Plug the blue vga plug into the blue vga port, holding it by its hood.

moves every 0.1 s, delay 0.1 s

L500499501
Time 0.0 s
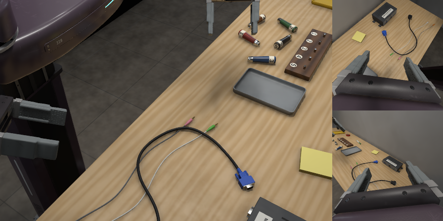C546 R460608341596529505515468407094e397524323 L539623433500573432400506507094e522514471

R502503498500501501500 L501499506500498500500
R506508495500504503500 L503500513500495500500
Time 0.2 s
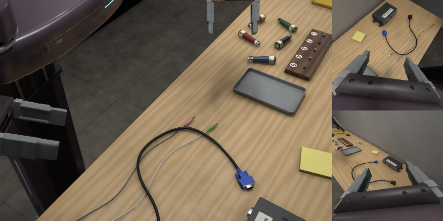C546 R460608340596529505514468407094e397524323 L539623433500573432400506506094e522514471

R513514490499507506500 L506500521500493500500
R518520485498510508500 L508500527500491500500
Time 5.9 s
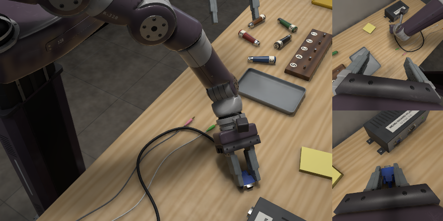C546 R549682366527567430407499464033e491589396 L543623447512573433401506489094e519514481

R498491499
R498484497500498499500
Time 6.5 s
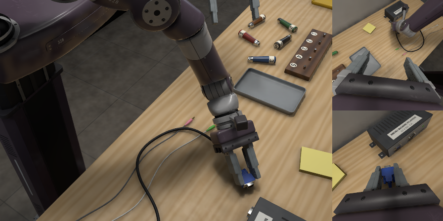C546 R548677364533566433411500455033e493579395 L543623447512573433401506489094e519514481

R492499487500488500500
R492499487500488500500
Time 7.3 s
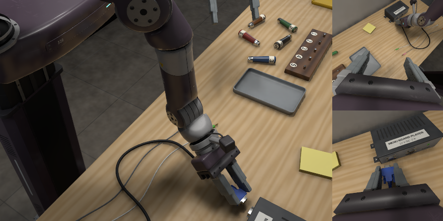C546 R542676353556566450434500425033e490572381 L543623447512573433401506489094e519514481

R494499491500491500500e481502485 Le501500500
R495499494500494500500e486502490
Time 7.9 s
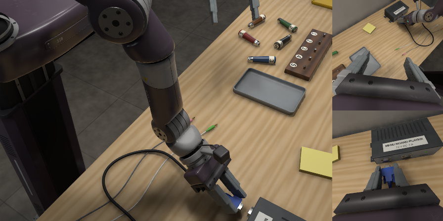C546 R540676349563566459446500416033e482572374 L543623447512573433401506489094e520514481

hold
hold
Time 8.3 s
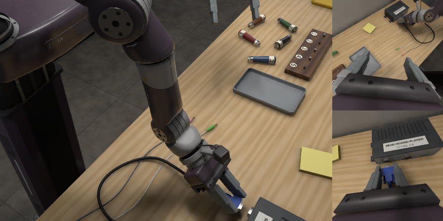C546 R540676349563566459446500416033e482572374 L543623447512573433401506489094e520514481

hold
R499499499
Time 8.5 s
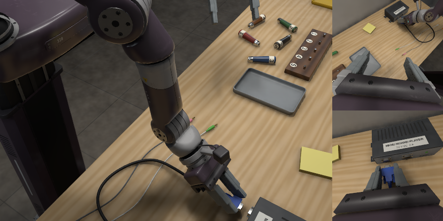C546 R540676349563566459446500416033e482572374 L543623447512573433401506489094e520514481

hold
hold
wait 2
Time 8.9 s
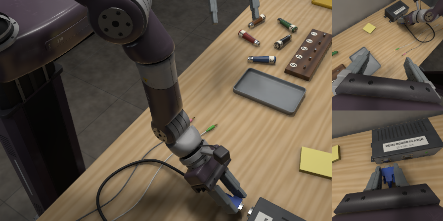C546 R540676349563566459446500416033e482572374 L543623447512573433401506489094e520514481

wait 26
R502499499500501500500
R505499498501501500500
R505499497
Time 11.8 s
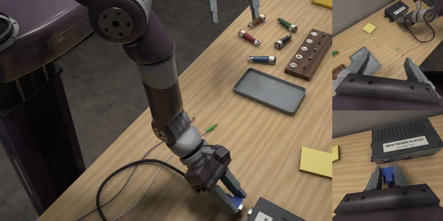C546 R540676349563566459446500416033e482573374 L543623447512573433401506489094e520514481

R503499497
R502499497
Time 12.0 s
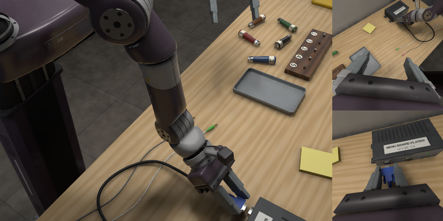C546 R542676348563566459445500416033e482573373 L543623447512573433401506489094e520514481

R502498497
R502498498
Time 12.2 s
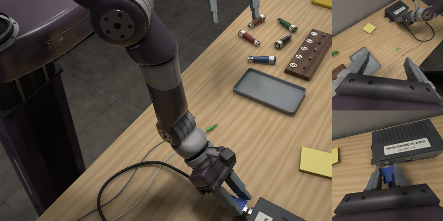C546 R542676348563566459445500416033e483573373 L543623447512573433401506489094e520514481

R502499498
R503498497
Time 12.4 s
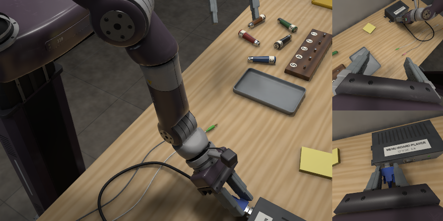C546 R543676347563566459445500416033e483573373 L543623447512573433401506489094e520514481

R504498496
R506498495
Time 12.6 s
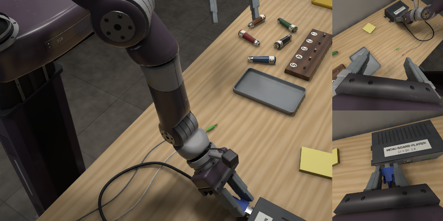C546 R543676347562567460445500416033e483573372 L543623447512573433401506489094e520514481

R508498494
R510498493
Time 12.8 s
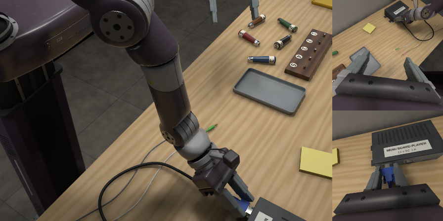C546 R544676347562567460446500416033e483573372 L543623447512573432401506489094e520514481

R511498492
hold
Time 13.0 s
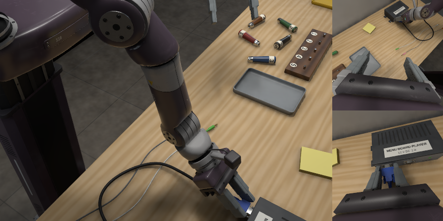C546 R544676347562568460446500416033e483573372 L543623447512573432401506489094e520514481

R508498494
R505498496
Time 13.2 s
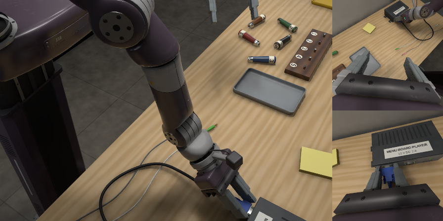C546 R544676346562568460446500416033e483573371 L543623447512573432401506489094e520514481

R501498498
R499498500
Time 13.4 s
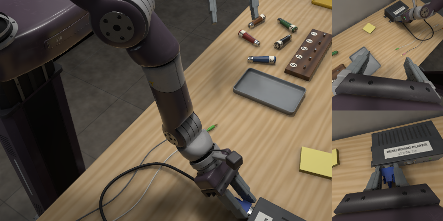C546 R544676346562568460446500416033e483573372 L543623447512573433401506489094e520514481

R497498501
R497498501
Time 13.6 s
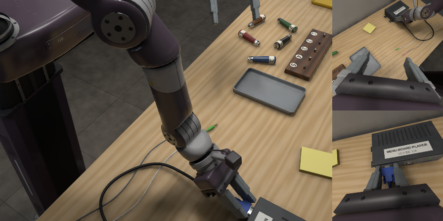C546 R544676346562567460446500416033e483573372 L544623447511573433401506489094e520514481

hold
hold
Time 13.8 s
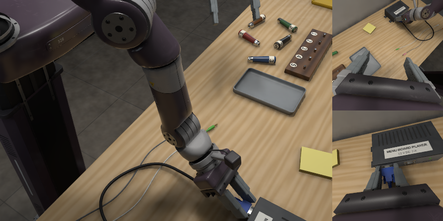C546 R544676346563567459445500416033e483573372 L543623447512573433401506489094e520514481

hold
R498499500500500500527
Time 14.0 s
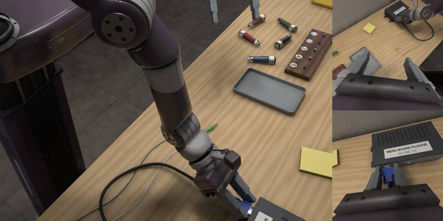C546 R544676346563566459445500416033e483573372 L543623447512573433401506489094e520514481

hold
R499499499
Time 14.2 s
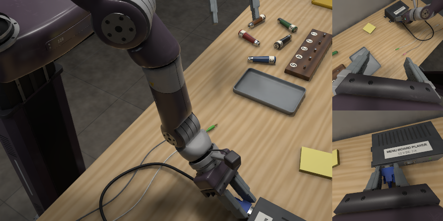C546 R544676346563566459445500416047e483573372 L543623447512573433401506489094e520514481

R499499500
R495494502
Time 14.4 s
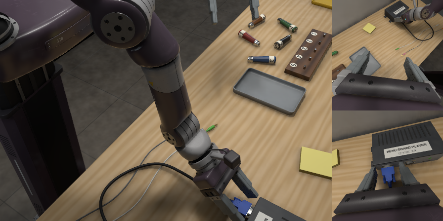C546 R544676346563566459445500416060e483573372 L543623447512573433401506489094e520514481

R491487505
R488483506
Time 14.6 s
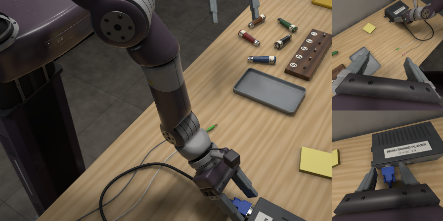C546 R544675347563567459445500416060e483572372 L543623447512573433401506489094e520514481

R486481507
R484476509
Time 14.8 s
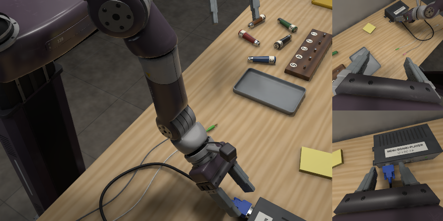C546 R541672348563567459445500416060e482568373 L543623447511573433401506489094e520514481

R483472510e488472508 Le499500500
R483472510e486472508 Le498500499
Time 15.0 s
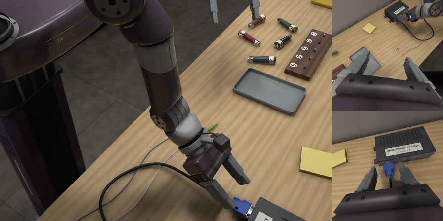C546 R538667350563566460446500416060e481562375 L543623447511573433401506489094e520514481

R484474509e488474507 Le498500499
R488480506e491480506 Le498500499
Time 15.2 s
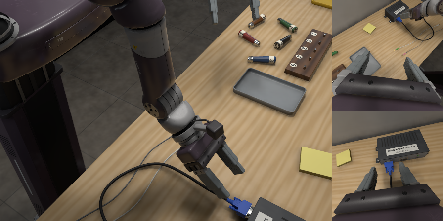C546 R534660353563567460446500416060e477556377 L543623447512573433401506489094e519514481

R492486504
R495493502
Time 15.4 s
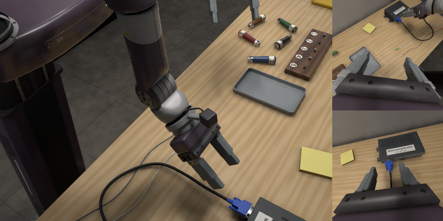C546 R532656355563566460446500416060e475551378 L543623447511573433401506489094e519514481

hold
hold
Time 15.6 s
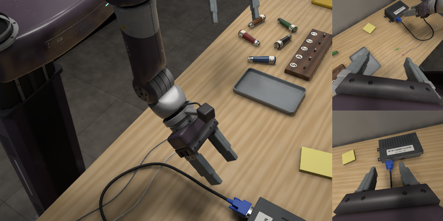C546 R531654355563566459445500416060e475549379 L543623447512573433401506489094e519514481

hold
hold
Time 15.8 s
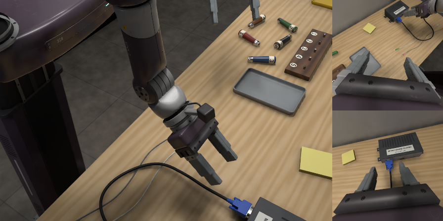C546 R531654355563567459445500416060e475550379 L543623447512573433401506489094e519514481

hold
hold
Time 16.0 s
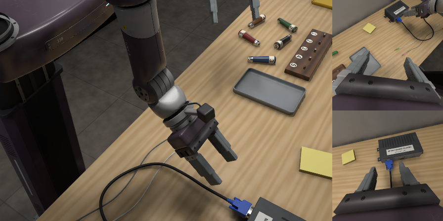C546 R531654355563567459445500416060e475549379 L543623447512573433401506489094e519514481

hold
hold
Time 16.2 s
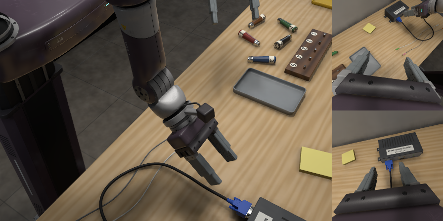C546 R531654355563567459445500416060e475549379 L543623447512573433401506489094e519514481

hold
hold
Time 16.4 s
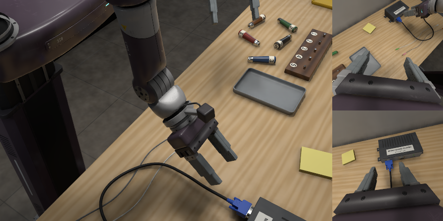C546 R531654355563567459445500416060e475550379 L543623447512573433401506489094e519514481

done
